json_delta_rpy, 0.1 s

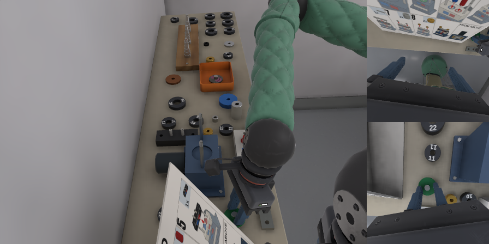R 661 25 20, 23 10 -97, 40 -92 0, 28. L 553 264 233, 0 0 -100, 0 -100 0, 110. Camera 666 402 633, 18 -72 -67, -98 -17 -8

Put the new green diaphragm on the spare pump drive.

{"right": {"position": {"x": -0.5, "y": 0.2, "z": -0.3}, "grip": 0.00}}
